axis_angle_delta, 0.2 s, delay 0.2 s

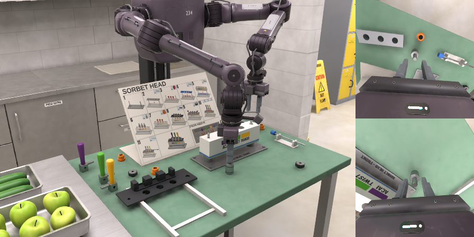R 581 -125 66, 0 0 -100, 71 -70 0, 36. L 379 202 111, -1 0 -100, 97 25 -1, 36. Base. Camera 1336 -859 604, -77 53 -36, 57 82 -2

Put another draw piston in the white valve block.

right position: 0.0 0.0 -0.2; gripper: 0.0
left position: 0.0 0.0 0.0
base: 0.0 0.0 0.0
